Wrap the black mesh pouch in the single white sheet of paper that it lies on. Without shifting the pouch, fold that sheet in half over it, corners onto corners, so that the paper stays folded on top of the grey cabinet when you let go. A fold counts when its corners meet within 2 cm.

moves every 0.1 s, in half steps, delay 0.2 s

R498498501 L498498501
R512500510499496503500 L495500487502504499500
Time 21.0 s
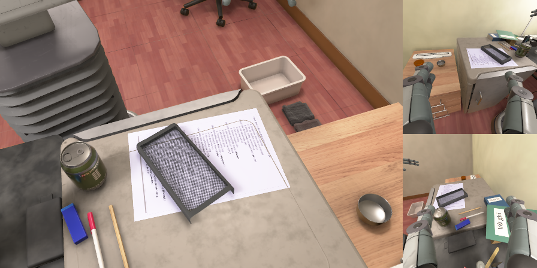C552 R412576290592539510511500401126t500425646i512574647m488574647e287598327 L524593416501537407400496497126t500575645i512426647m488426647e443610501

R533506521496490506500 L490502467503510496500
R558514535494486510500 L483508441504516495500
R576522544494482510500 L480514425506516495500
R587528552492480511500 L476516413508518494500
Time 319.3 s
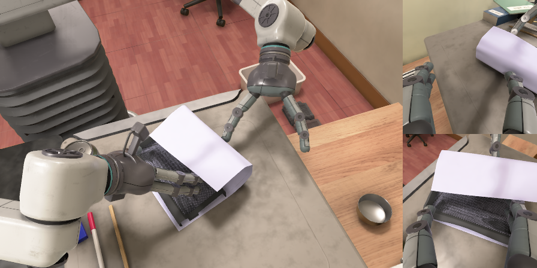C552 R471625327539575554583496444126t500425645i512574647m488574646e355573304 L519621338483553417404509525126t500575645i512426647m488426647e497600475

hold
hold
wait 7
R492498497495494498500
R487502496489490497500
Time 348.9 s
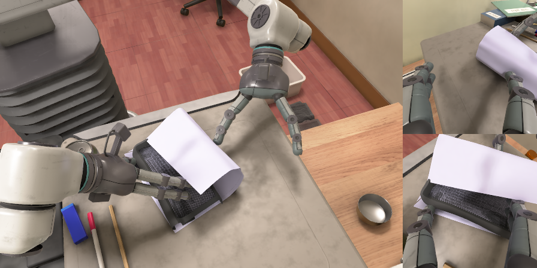C552 R467627324549577541580479444126t500425646i512574647m488574646e345573301 L516620336483553417404509525126t500575645i512426647m488426647e496601474

R491506496500516496500 L481492489
R493506499498510496500 L488496495
R496506500t500502501
L498498501
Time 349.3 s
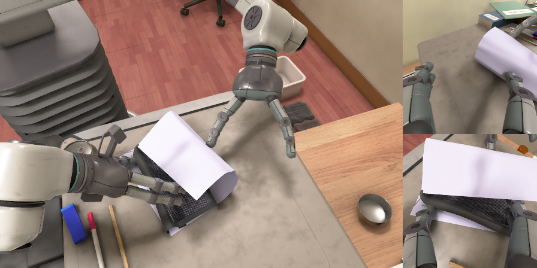C552 R466627323554575537574478436126t500425645i512574647m488574646e341573300 L512619334483553417404509525126t500575645i512426647m488426647e497601473

Rt500503502
hold
Rt500504502
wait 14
Rt500503501
hold
hold
hold
hold
hold
hold
hold
hold
hold
hold
hold
hold
Rt500504501
Rt500504502
hold
hold
hold
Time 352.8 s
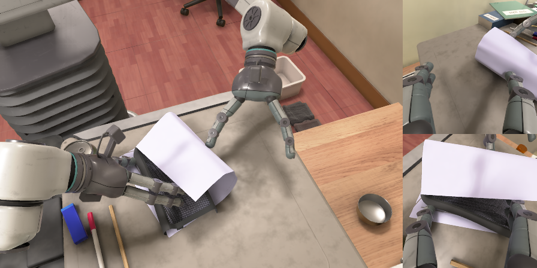C552 R466627323555575536573478435126t500425646i512574647m488574646e340573300 L512619334483553417404509525126t500575645i512426647m488426647e497601472

hold
hold
Rt500503501
hold
hold
hold
Rt500503501
Rt500502501
hold
hold
hold
Rt500502500
hold
hold
hold
hold
Rt500502501
hold
hold
Rt500503502
hold
Rt500504502
hold
hold
hold
Rt500503501
hold
hold
hold
hold
Rt500502501
hold
hold
hold
hold
Rt500502500
hold
hold
hold
Rt500502501
hold
hold
Rt500503502
hold
Rt500504502
hold
hold
hold
Rt500503501
hold
hold
hold
hold
Rt500502501
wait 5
Rt500502500
hold
hold
Rt500502501
hold
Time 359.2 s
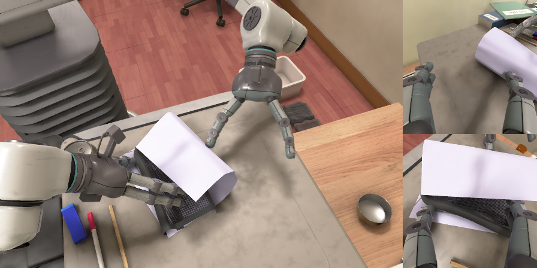C552 R466627323555575536573478435126t500425645i512574647m488574646e340573300 L512619334483553417404509525126t500575645i512426647m488426647e497601472

hold
hold
Rt500503501
hold
hold
Rt500503502
Rt500504502
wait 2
R496502502500500500500
R496498500502498504500
hold
Rt500501500
R496496502499500498500t500498499
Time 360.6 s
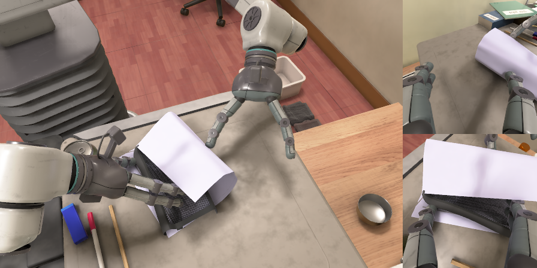C552 R465627323553576538574481435126t500428647i512574647m488574646e340573300 L512619334483553417404509525126t500575645i512426647m488426647e497601472

Rt500497499
Rt500497499
hold
hold
hold
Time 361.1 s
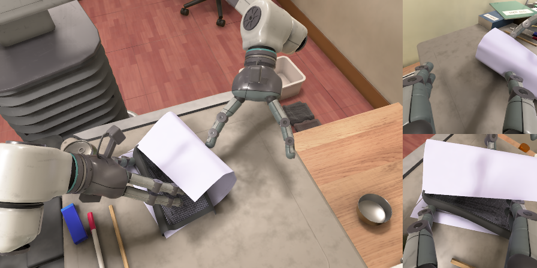C552 R465627323553576537574480435126t500426646i512574647m488574646e340573300 L512619334483553417404509525126t500575645i512426647m488426647e497601473

hold
hold
Rt500492496
Rt500486492
Rt500488493
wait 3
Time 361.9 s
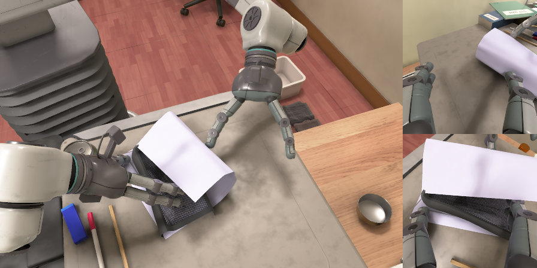C552 R465627323553576537574480435126t500416641i512574647m488574646e340573300 L512619334483553417404509525126t500575645i512426647m488426647e497601472

hold
hold
hold
hold
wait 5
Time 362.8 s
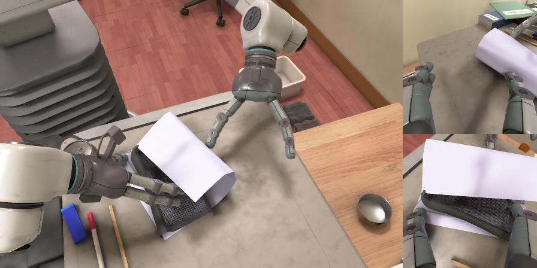C552 R465627323553576537574480435126t500412638i512574647m488574646e340573300 L512619334483553417404509525126t500575645i512426647m488426647e497601472

hold
Rt500495496
Rt500493495
hold
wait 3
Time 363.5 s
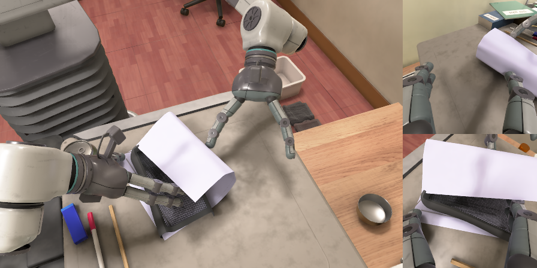C552 R465627323553576537574480435126t500405633i512574647m488574646e340573300 L512619334483553417404509525126t500575645i512426647m488426647e497601472

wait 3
R496500497501496497500
R495502494499494494500
R495508496496494493500
R497508499495496494500
hold
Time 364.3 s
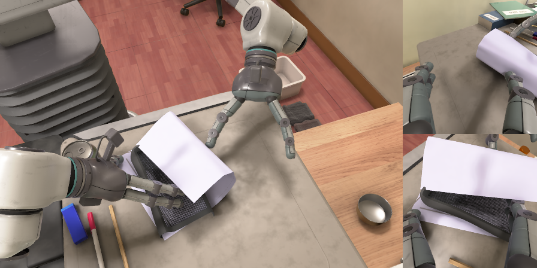C552 R465628322554575539575479437126t500405633i512574647m488574646e340574301 L512619334483553417404509525126t500575645i512426647m488426647e497601472

R498504501t500502501
Rt500503501
R498504501498500496500t500504502
Rt500505503
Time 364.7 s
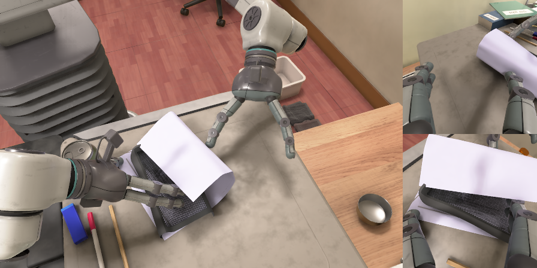C552 R465628322554575539575477439126t500404632i512574647m488574646e339575301 L512619334483553417404509525126t500575645i512426647m488426647e497601472

Rt500507505
Rt500509507
Rt500511508
Rt500512509
Rt500513508
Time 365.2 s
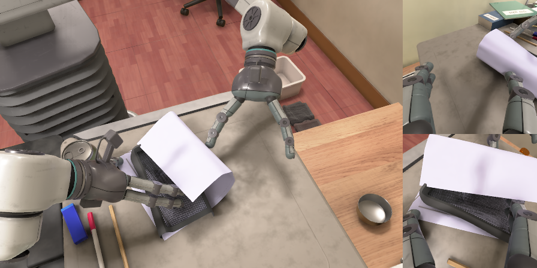C552 R465628322554574539576477439126t500405633i512574647m488574646e340575301 L512619334483553417404509525126t500575645i512426647m488426647e497601472

R500504500t500511507
R500504500495502496500t500508504
Rt500504502
Rt500501499
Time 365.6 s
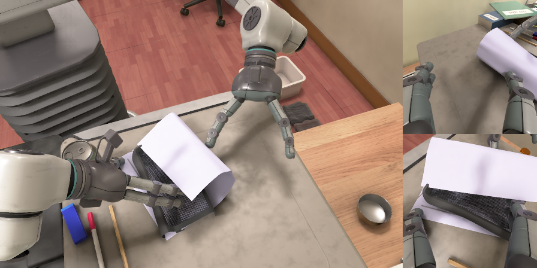C552 R465628322554574540576478439126t500408636i512574647m488574646e340575301 L512619334483553417404509525126t500575645i512426647m488426647e497601472

Rt500500498
Rt500500498
Rt500501501
Rt500505504
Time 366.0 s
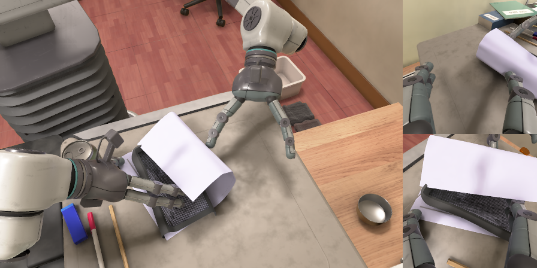C552 R465628322554575539575477438126t500406633i512574647m488574646e340575301 L512619334483553417404509525126t500575645i512426647m488426647e497601472

Rt500509508
Rt500509508
Rt500510508
Rt500510507
R500506500t500506504
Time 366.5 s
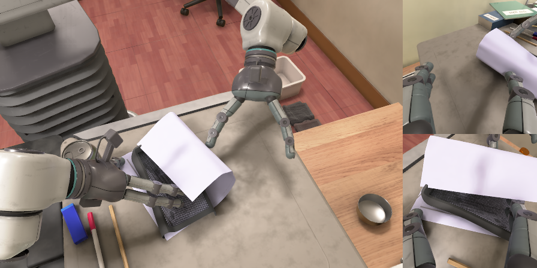C552 R465628322554575539575477438126t500408636i512574647m488574646e340575301 L512619334483553417404509525126t500575645i512426647m488426647e497601472

Rt500502500
Rt500496495
Rt500491491
Rt500492491
Rt500495495
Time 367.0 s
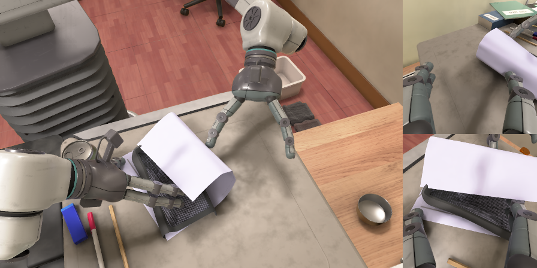C552 R465628322554575539575477438126t500407635i512574647m488574646e340575301 L512619334483553417404509525126t500575645i512426647m488426647e497601472

Rt500502502
Rt500509509 L496496502
Rt500510510
Rt500511510
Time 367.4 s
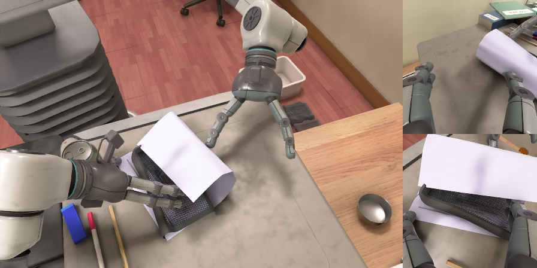C552 R465629322555574538575476438126t500401628i512574647m488574646e339575301 L512619334483553417404509525126t500575645i512426647m488426647e497601472

Rt500514510
Rt500514509
Rt500512507
Rt500507503
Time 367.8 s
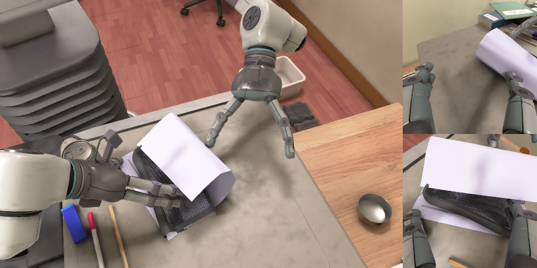C552 R465628322554575539576477439126t500406634i512574647m488574646e339575301 L512619334483553417404509525126t500575645i512426647m488426647e497601473

Rt500502500
Rt500498497
Rt500498497
hold
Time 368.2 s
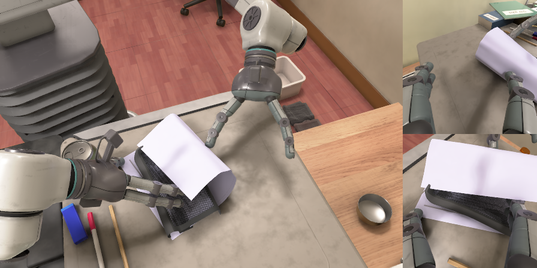C552 R465628322554575539576478438126t500407634i512574647m488574646e340575301 L512619334483553417404509525126t500575645i512426647m488426647e497601472

Rt500501501
Rt500505504
Rt500509508
Rt500510509
Rt500511509
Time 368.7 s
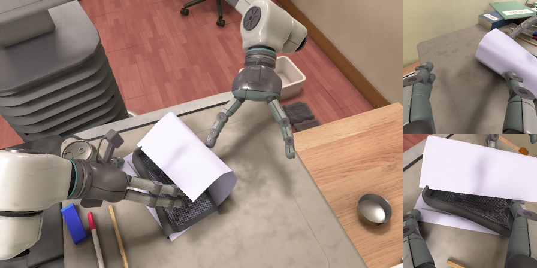C552 R465628322555574538575477438126t500405632i512574647m488574646e340575301 L512619334483553417404509525126t500575645i512426647m488426647e497601473

hold
Rt500505502
Rt500495495
Rt500488489
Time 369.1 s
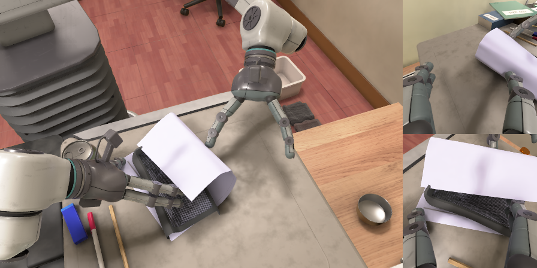C552 R465628322554575539576478438126t500410638i512574647m488574646e340575301 L512619334483553417404509525126t500575645i512426647m488426647e497601472

Rt500489489
Rt500493492
hold
Rt500505504
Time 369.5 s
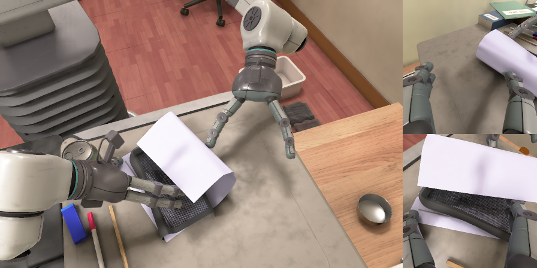C552 R465629322554575539575477438126t500403631i512574647m488574646e340575301 L512619334483553417404509525126t500575645i512426647m488426647e497601472

Rt500511511
hold
Rt500512510
Rt500514511
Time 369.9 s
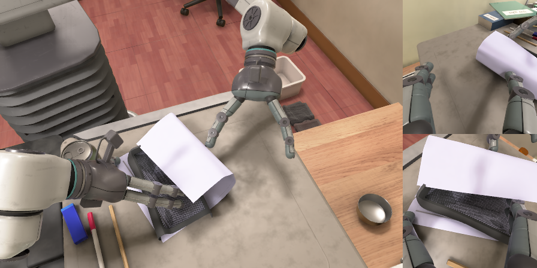C552 R465629322555574538575476438126t500400628i512574647m488574646e339575301 L512619334483553417404509525126t500575645i512426647m488426647e497601473

Rt500515510
Rt500514509
Rt500509505
Rt500503501
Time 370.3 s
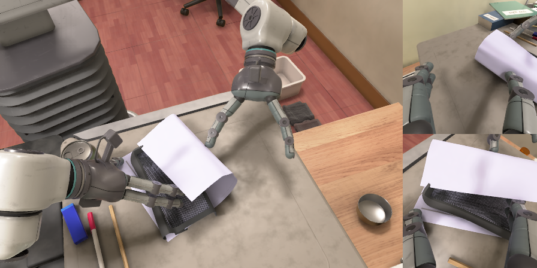C552 R465628322554575539576477439126t500406635i512574647m488574646e339575301 L512619334483553417404509525126t500575645i512426647m488426647e497601472

Rt500498497
Rt500495494
Rt500494493
Rt500496496
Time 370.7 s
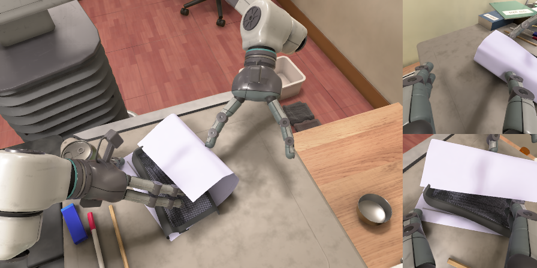C552 R465628322554575539575477438126t500406634i512574647m488574646e340575301 L512619334483553417404509525126t500575645i512426647m488426647e497601472

Rt500500501
Rt500506507
Rt500509509
Rt500511509
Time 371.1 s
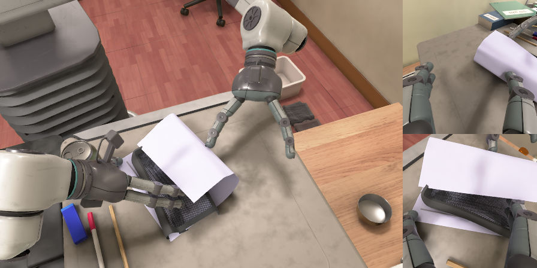C552 R465628322555574538575477438126t500403630i512574647m488574646e339575301 L512619334483553417404509525126t500575645i512426647m488426647e497601473

Rt500514510
Rt500512508
Rt500508504
Rt500499498
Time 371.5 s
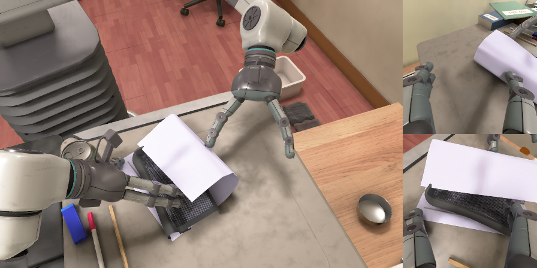C552 R465628322554575539576477438126t500408636i512574647m488574646e339575301 L512619334483553417404509525126t500575645i512426647m488426647e497601472

Rt500493493
Rt500491491
Rt500492491
Rt500496496
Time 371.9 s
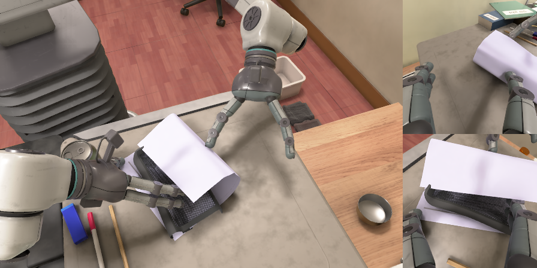C552 R465628322554575539575477438126t500406633i512574647m488574646e340575301 L512619334483553417404509525126t500575645i512426647m488426647e497601472

Rt500503503
Rt500510510
Rt500511510
Rt500512510
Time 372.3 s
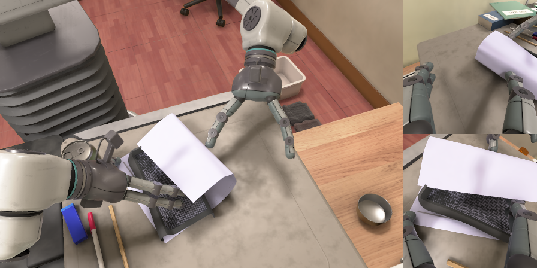C552 R465629322555574538575476438126t500401628i512574647m488574646e339575301 L512619334483553417404509525126t500575645i512426647m488426647e497601473

Rt500514510
Rt500514510
Rt500512508
Rt500508505
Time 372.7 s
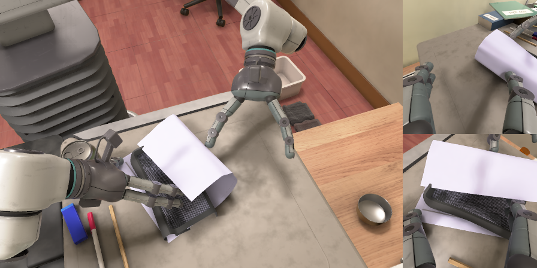C552 R465628322554575539576477439126t500406634i512574647m488574646e339575301 L512619334483553417404509525126t500575645i512426647m488426647e497601472

Rt500501500
Rt500495495
Rt500491491
Rt500491490
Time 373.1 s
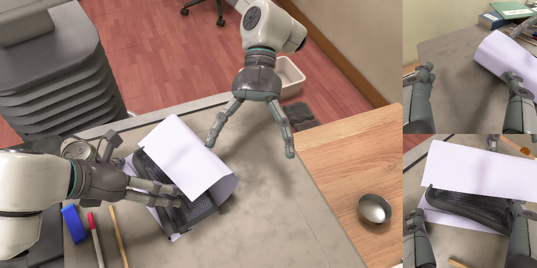C552 R465628322554575539576478438126t500408636i512574647m488574646e340575301 L512619334483553417404509525126t500575645i512426647m488426647e497601472

Rt500494493
Rt500499499
Rt500507507
Rt500511511
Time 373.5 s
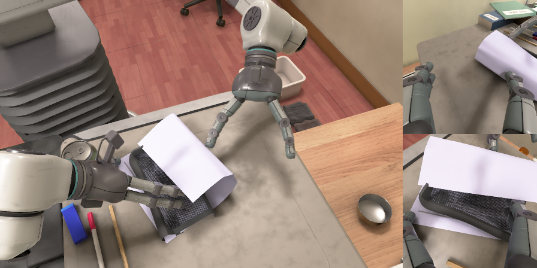C552 R465629322555574538575476438126t500400627i512574647m488574646e339575301 L512619334483553417404509525126t500575645i512426647m488426647e497601473

hold
Rt500512510
Rt500514510
Rt500514509
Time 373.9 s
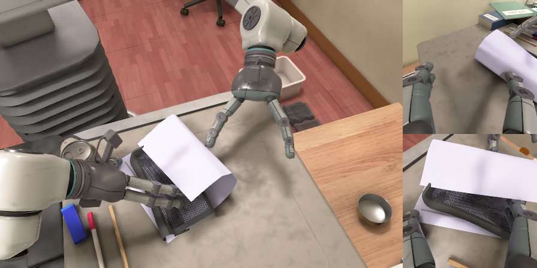C552 R465628322554575539575477439126t500404633i512574647m488574646e339575301 L512619334483553417404509525126t500575645i512426647m488426647e497601473

Rt500511506
Rt500504502
Rt500499498
Rt500496495
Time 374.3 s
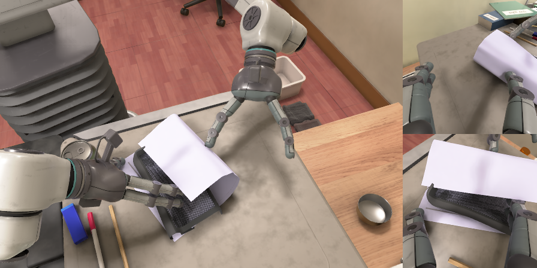C552 R465628322554575539576478439126t500409636i512574647m488574646e340575301 L512619334483553417404509525126t500575645i512426647m488426647e497601472

Rt500494493
hold
Rt500498499
Rt500504505
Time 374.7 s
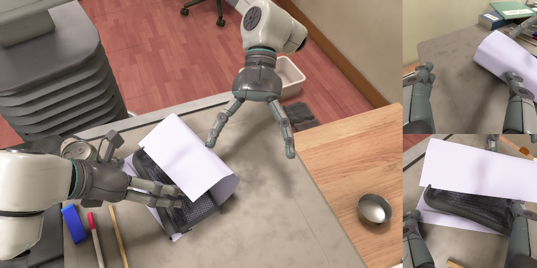C552 R465628322554575539575477438126t500405631i512574647m488574646e340575301 L512619334483553417404509525126t500575645i512426647m488426647e497601473

Rt500508508
Rt500510509
Rt500512509
Rt500512509
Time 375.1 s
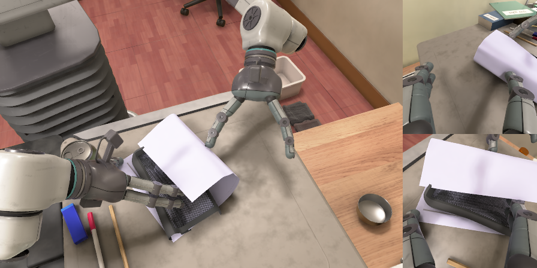C552 R465628322555574538575477438126t500405633i512574647m488574646e339575301 L512619334483553417404509525126t500575645i512426647m488426647e497601473

Rt500510506
Rt500505502
R503506501t500496496
R506506504t500493493 L505498504
